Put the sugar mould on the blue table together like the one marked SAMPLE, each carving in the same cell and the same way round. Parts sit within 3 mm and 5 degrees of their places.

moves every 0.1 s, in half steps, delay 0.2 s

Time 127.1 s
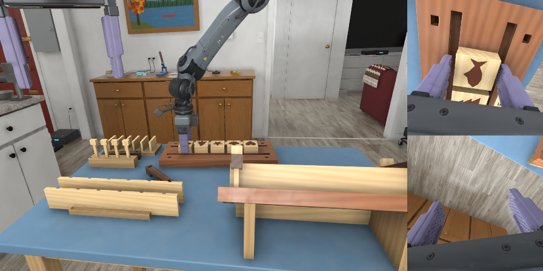C521 R459512329500600500589500546094e410391301 L479596461500600500509500600066e534473455

L500474500500500500464
L500450502
L497430495
L480432470
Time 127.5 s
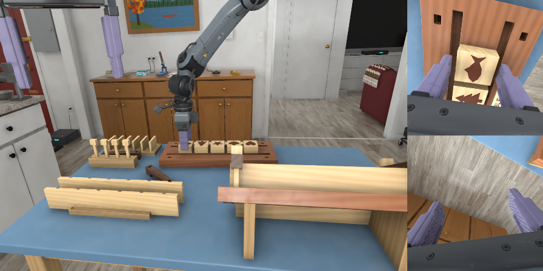C521 R459512329500600500589500546094e410391301 L479592461500600500509500600066e535471456

L457448439500502500500
L438476413e490536486
L430498398500504500500e478566479
L425506393e467580475
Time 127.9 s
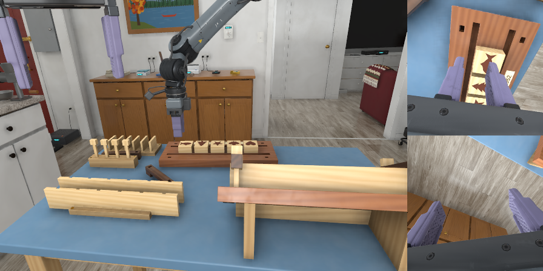C521 R459512329500600500589500546094e410391301 L473579452500600500510500600030e537465457

L424506396500502500500e461584469
L426506395500502500500e455584462
L427506393498504500500e450582457
L427506395e445576456
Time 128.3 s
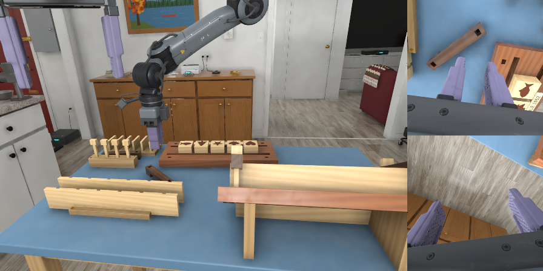C521 R459512329500600500589500546094e410391301 L457580428500600500512500599030e531481451

L429506401500502500500e439568464
L439510415e437556479
L452514436500502500500e443542494
L474520463e459524509
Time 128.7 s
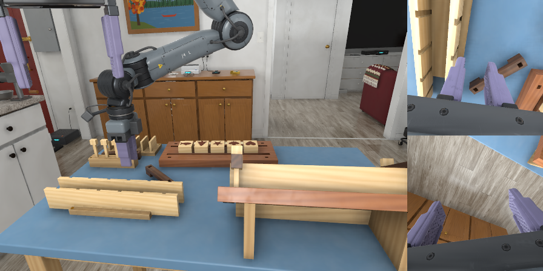C521 R459512329500600500589500546094e410391301 L442581405500600500514500599030e519498442

L490524484e473510515
L500516498e489502513
Le499500504
L502500500
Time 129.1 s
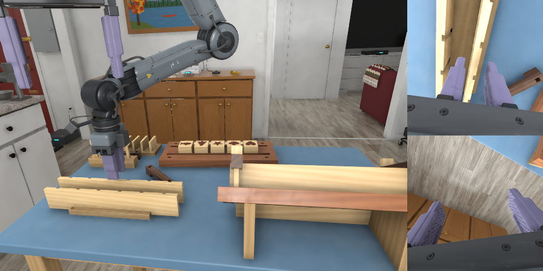C521 R459512329500600500589500547094e410391301 L437586398500600500515500599030e509504442

hold
L500502500
L500516500
L500530500500500498500
L499536502
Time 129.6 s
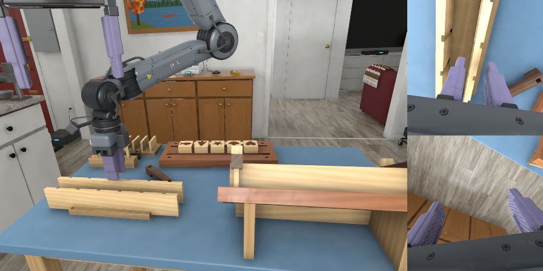C521 R459512329500600500589500546094e410391301 L437586398500600500515500599030e509504443

L500534500500500500470
L500520500
L502508500
hold
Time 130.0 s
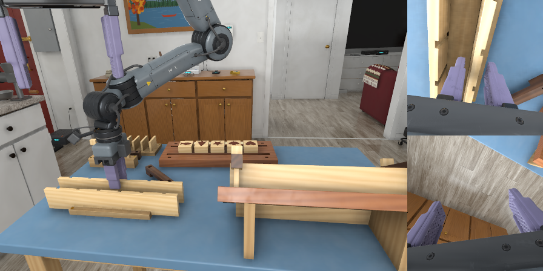C521 R459512329500600500589500546094e410391301 L437593398501600500515500599030e504505446

L500500500
hold
hold
hold
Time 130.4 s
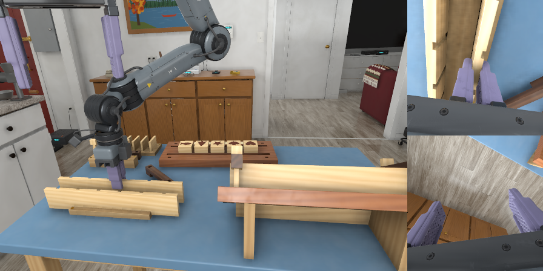C521 R459512329500600500589500546094e410391301 L437594398501600500515500599011e504505446

hold
L500488498
L500472500
L502448500
L510430506
L545442530e570464484
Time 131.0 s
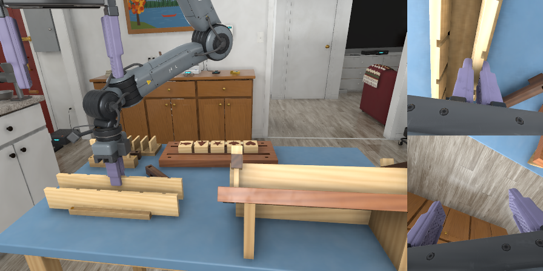C521 R459512329500600500589500546094e410391301 L437590398501600500515500599011e505505445

L581464558502498500500e578430538
L599480574e571404577
L604488574500498500500e568388573
L607492572500496500500e570382548
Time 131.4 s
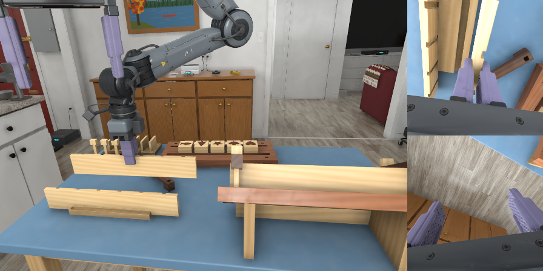C521 R459512329500600500589500547094e410391301 L449579407501600500514500599011e519497445

L607490572e566384522
L603490573500498500500e560388507
L604490574500498500500
L606490574500498500500
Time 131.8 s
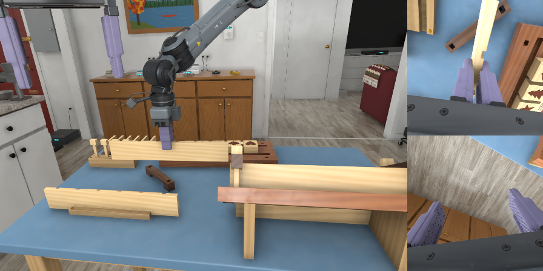C521 R459512329500600500589500546094e410391301 L472577424501600500512500599011e534471457

L608490573500498500500
L605492570500498500500
L598498568500498500500
L565528545
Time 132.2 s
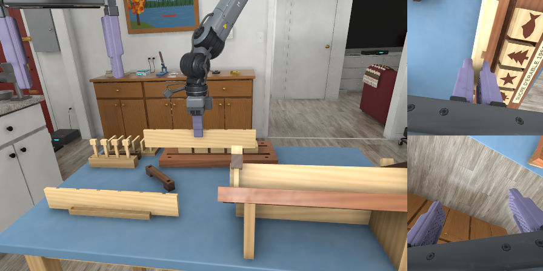C521 R459512329500600500589500546094e410391301 L495575440500600500510500599011e543448456

L530556521
L505554505
L502532501
L502514500
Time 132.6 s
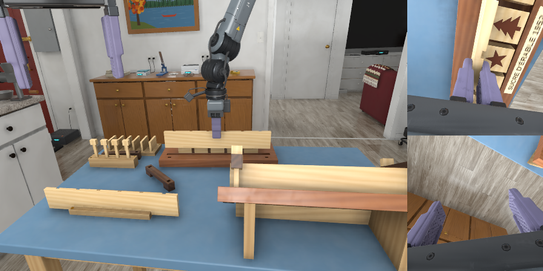C521 R459512329500600500589500546094e410391301 L507583449500600500509500600011e544444455

hold
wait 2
L500500502
L499504504500498502500
L498508507
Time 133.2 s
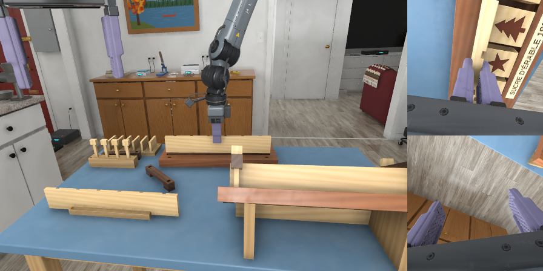C521 R459512329500600500589500546094e410391301 L507586449500600500509500600011e543448456

L499510504
L500508502
L504504499
L506502500
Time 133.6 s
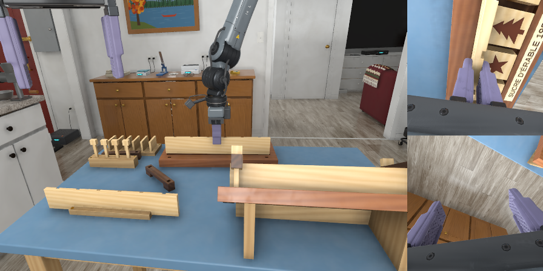C521 R459512329500600500589500546094e410391301 L507588450499600500509500600011e543450456

L504504499501500498500
L500506500
L500508500500500498500
L498510500
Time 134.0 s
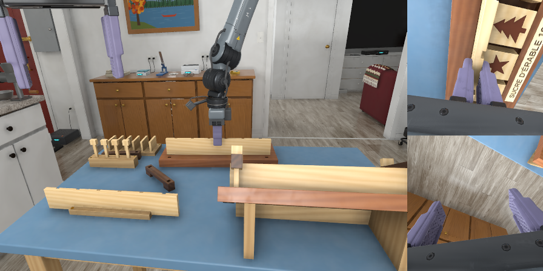C521 R459512329500600500589500546094e410391301 L507589450500600500509500600011e543451456

hold
L500502500
hold
hold
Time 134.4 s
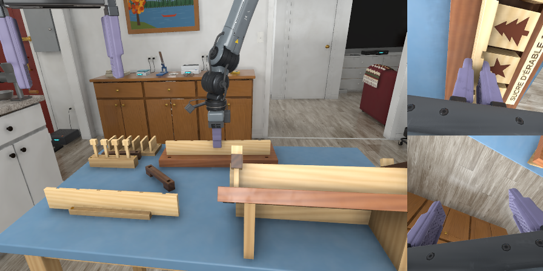C521 R459512329500600500589500546094e410391301 L507591450501600500509500600011e542453456

L500502500500500500513
hold
hold
hold
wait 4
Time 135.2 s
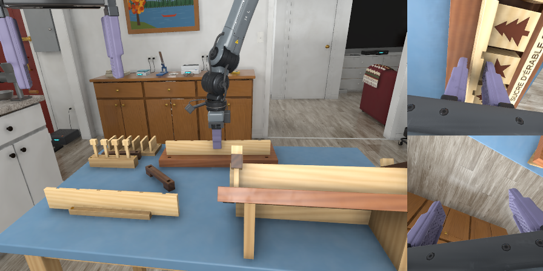C521 R459512329500600500589500546094e410391301 L507591450501600500509500600024e542453456

L500488500
L500472500500500500506
L498448499
L487436489
L457456461500502500500
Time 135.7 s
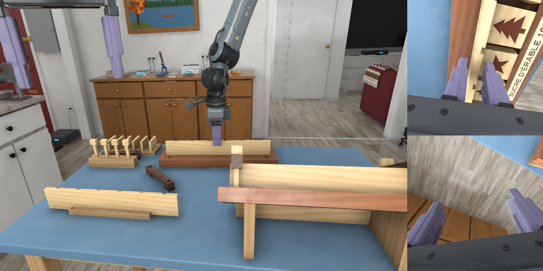C521 R459512329500600500589500546094e410391301 L507586450501600500509500600024e543450456

L421484434
L402502418500502500500
L404508415500502500500
L404510415500502500500
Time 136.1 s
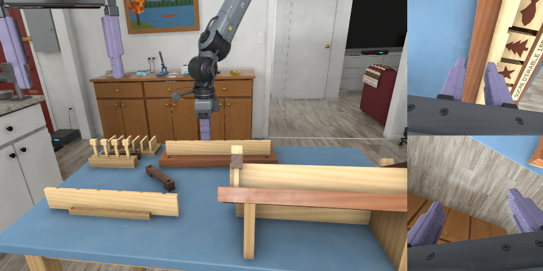C521 R459512329500600500589500546094e410391301 L495579439500600500510500600030e544447456

L402510416500502500500e465598492
L402508416500502500500
L404508415500502500500
L402510418500502500500
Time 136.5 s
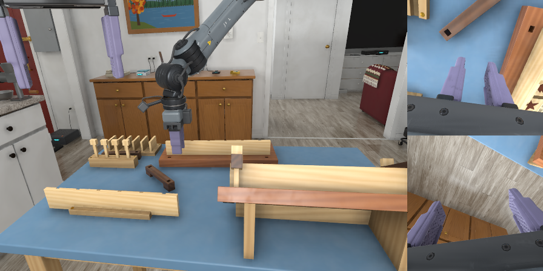C521 R459512329500600500589500546094e410391301 L474581420501600500512500599030e537467456

L402510418e428600471
L404508417500502502500e421594467
L407508419e416586464
L420508430500502500500e423570464
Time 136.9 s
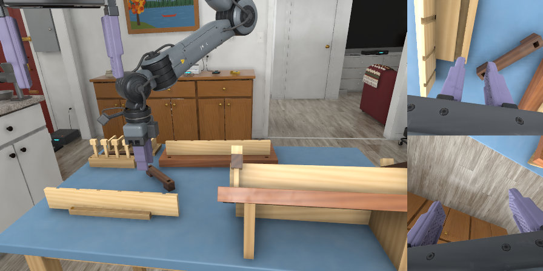C521 R459512329500600500589500546094e410391301 L453583401501600500513500599030e523490450

L434508445e436552467
L458510463500502500500e457532476
L476512479
L490508492
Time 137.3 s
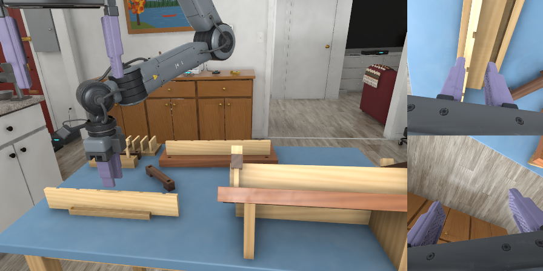C521 R459512329500600500589500546094e410391301 L437585387500600500514500599030e507506442

hold
hold
hold
hold
L502518501
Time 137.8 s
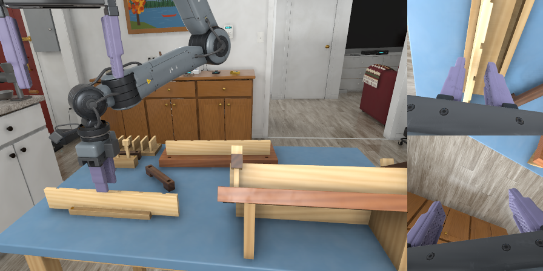C521 R459512329500600500589500546094e410391301 L435586385500600500515500599030e503508440

L502532501
L500536500
L500534500500500500470
L500522500
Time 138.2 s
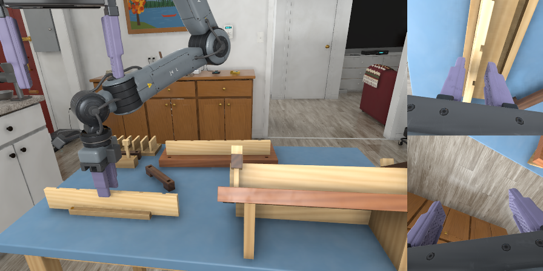C521 R459512329500600500589500546094e410391301 L435590385500600500515500599030e503508439

L500508500
hold
L500500500
hold
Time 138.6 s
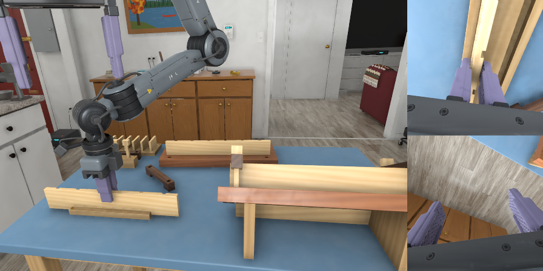C521 R459512329500600500589500546094e410391301 L435594385500600500515500599012e502509438

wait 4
Le489500513
Le476502527
Le470502528
Le467502525
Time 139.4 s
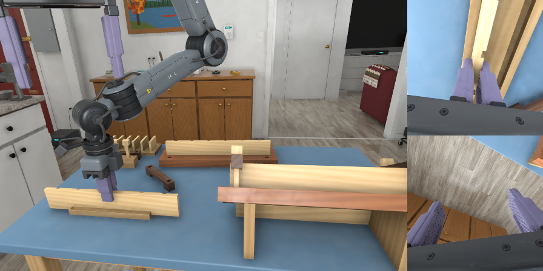C521 R459512329500600500589500546094e410391301 L435594385500600500515500599011e501509439

Le465502524
Le449502534
Le451502527
Le451500525
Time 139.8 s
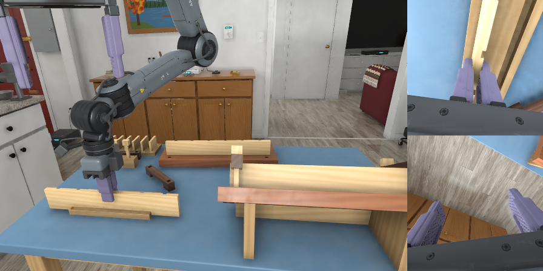C521 R459512329500600500589500546094e410391301 L435594385500600500515500599011e494509445

Le444498525
L498498500e446498522
L498488500e475500508
L500474500e512504489
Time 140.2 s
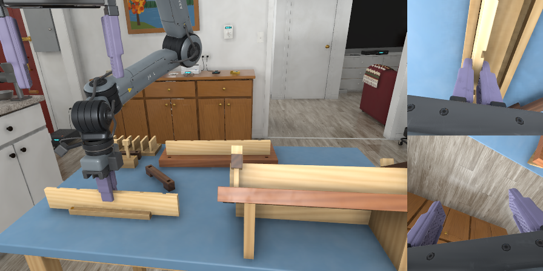C521 R459512329500600500589500546094e410391301 L435594385500600500515500599011e483509451

L501452498500500498500e548510461
L500432498e577518422
L511428510500514500500e607508402
L531434531500534500500e631484408
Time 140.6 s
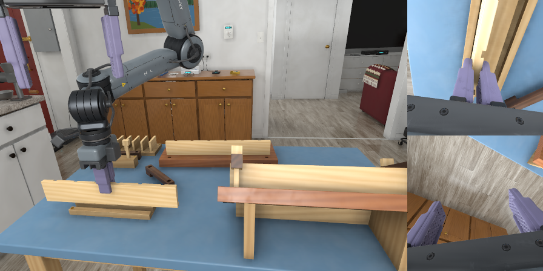C521 R459512329500600500589500546094e410391301 L435586385501600500515500599011e484510449

L546444550502548500500e625462441
L549452555502556500500
L547458556502558500500
L549462554502556500500
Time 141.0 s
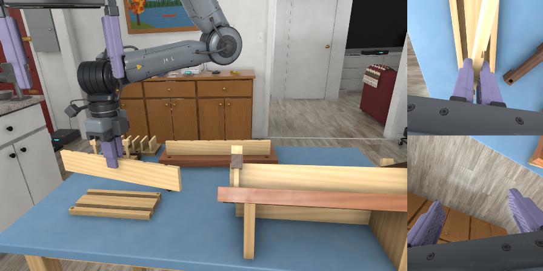C521 R459512329500600500589500547094e410391301 L442573392501600499541501591011e510507432

L548464552502556500500
L546468552500556500500
L548478552500556500500
L549490554502556501500e540432543
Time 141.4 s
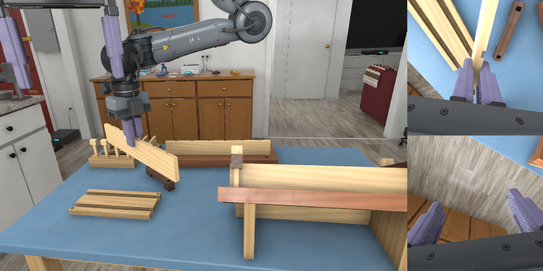C521 R459512329500600500589500547094e410391301 L452565404501600499577500564011e529494429

L546500556502556501500e531436558
L547504556500556500500e529434550
L549504547500556500500e521430559
L547502556502556500500e514426569
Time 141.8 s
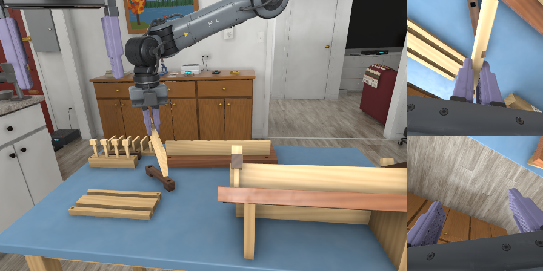C521 R459512329500600500589500547094e410391301 L463563417500600500597500525011e540479433

L549504554500556500500e508426564
L548504552500556500500e505428552
L548504552500556500500
L551504553500556500500
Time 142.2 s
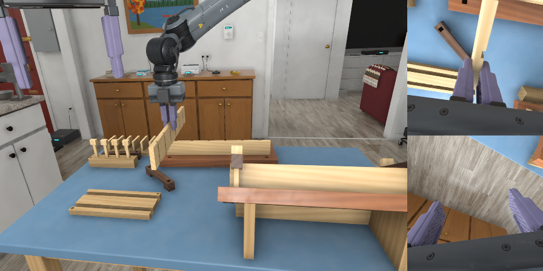C521 R459512329500600500589500547094e410391301 L473564428500600500598500482011e543463447

L550504551502556500500
L549504554502556500500
L546504552500556500500
L549504554500556500500
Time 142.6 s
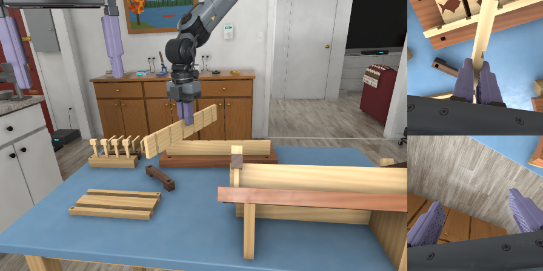C521 R459512329500600500589500546094e410391301 L484565440500600500581500442011e545449453

L549504554500556498500
L548502552500556498500
L548504552502556500500
L550506551502556500500
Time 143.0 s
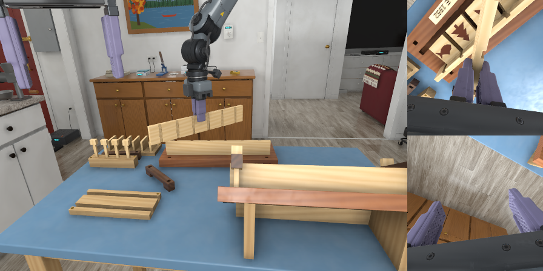C521 R459512329500600500589500546094e410391301 L494567452500600500549500413011e544439456

L548516552500556500500
L546534552500554500500
L537554540500542500500
L520572520500522498500
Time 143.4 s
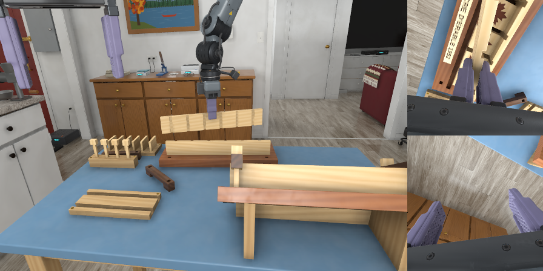C521 R459512329500600500589500546094e410391301 L505570464500600500507500400011e544435457

L506566507501508498500
L500546502502502500500
L502522501
hold
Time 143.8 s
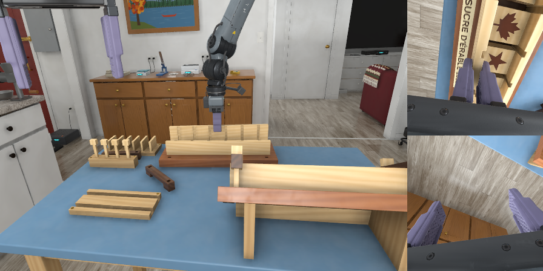C521 R459512329500600500589500546094e410391301 L508584468501600500491500400011e544447455

L500500500
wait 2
L500500498
L499504496500502498500
L499506494
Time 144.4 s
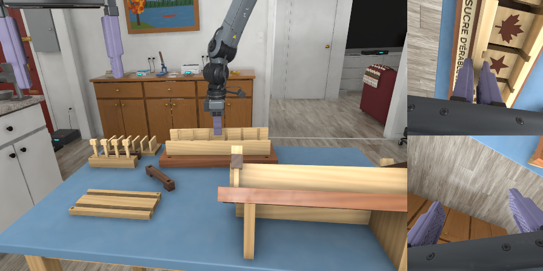C521 R459512329500600500589500546094e410391301 L509586468501600500492500400011e544450454

L497508497
L500510498
L498506500
L496502501
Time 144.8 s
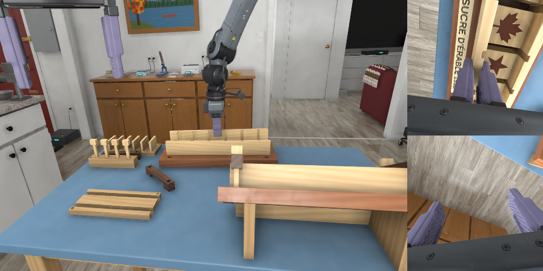C521 R459512329500600500589500546094e410391301 L508587467501600500491500400011e544452454

L496502501
L500506500499500502500
L500510500499500504500
L500510500500500502500
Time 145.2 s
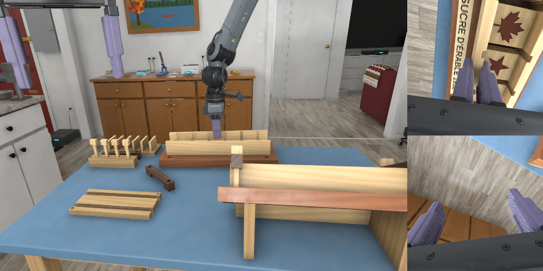C521 R459512329500600500589500546094e410391301 L508589467502600500491500400011e543454453

L500506500
L500502500
hold
hold
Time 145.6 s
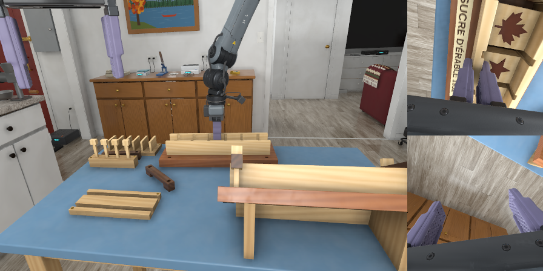C521 R459512329500600500589500546094e410391301 L508591467500600500491500400011e543455453

L500502500500500500513
hold
hold
hold
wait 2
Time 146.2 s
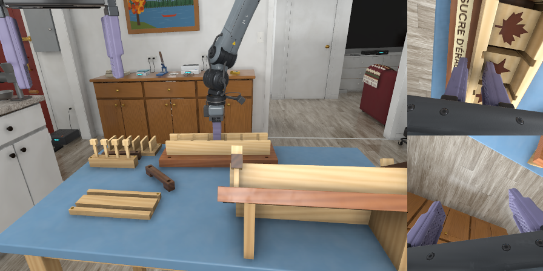C521 R459512329500600500589500546094e410391301 L508591467500600500491500400024e543455453

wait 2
L500486500
L496472501500498500500
L475460506500488500500
L443460511500478500500
L409476515500464500500
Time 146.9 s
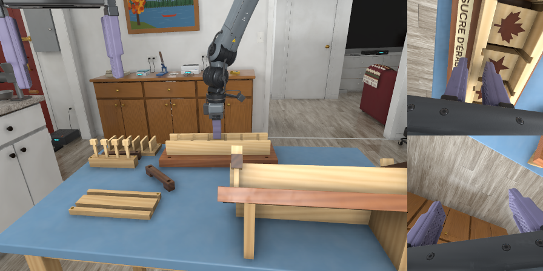C521 R459512329500600500589500546094e410391301 L508588467500600500492500400024e544452454

L383494520500452500500e474566513
L372502523500448500500e458584521
L372502525500448500500e444590525
L374502522500448500500e432590526
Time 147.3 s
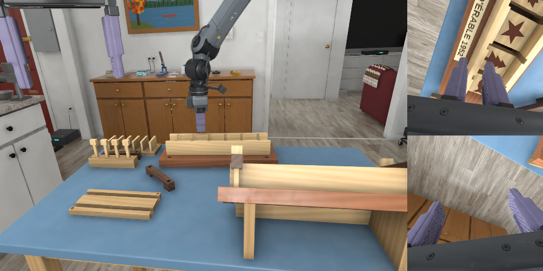C521 R459512329500600500589500546094e410391301 L489582470500600500518500402024e541458456

L374502522500448500500e421586529
L374506524500448498500
L374510524500448498500
L374512524500448500500
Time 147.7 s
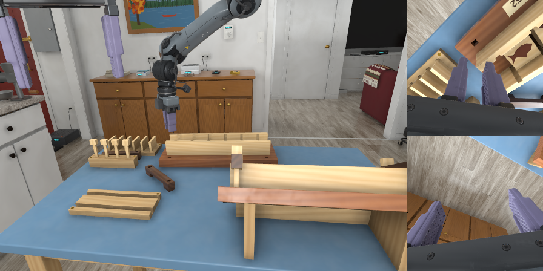C521 R459512329500600500589500546094e410391301 L461583474500600500555500417024e526477461

L375514522500448500500
L375514522500448500500e383538528
L375514522500450500500
L390512520500454500500
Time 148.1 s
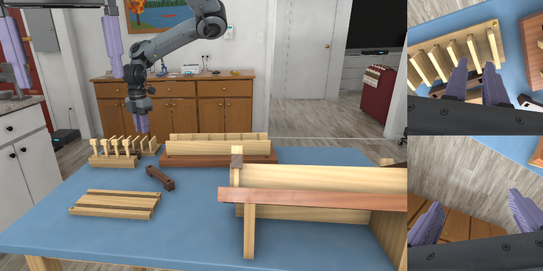C521 R459512329500600500589500546094e410391301 L433585479500600500584500445024e502490469

L406510518500460502500
L435508513500472500500
L460504506502484500500
L482502503
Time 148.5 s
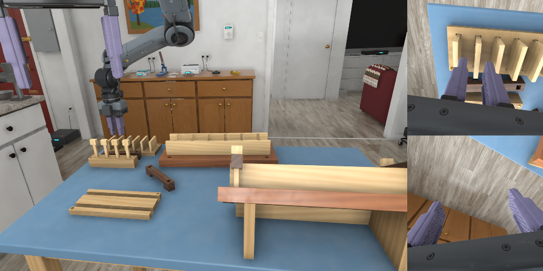C521 R459512329500600500589500546094e410391301 L408588483500600499598500478024e478494474

hold
L502500500500500500500
hold
L500502500
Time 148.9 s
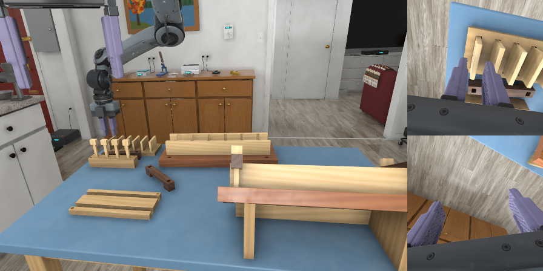C521 R459512329500600500589500546094e410391301 L403589484500600500599500485024e472494474

L500516500498500500500
L502530500
L501534498e497512486
L500532498500500502476
L498522500
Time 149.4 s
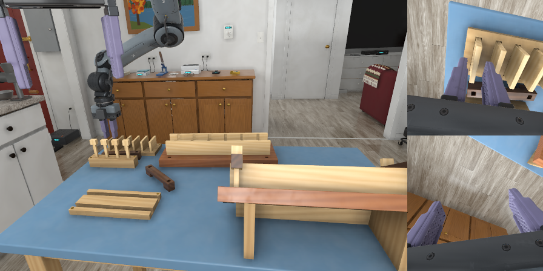C521 R459512329500600500589500546094e410391301 L403592484500600499599499485024e471494474

L500508500500500500500
hold
hold
hold
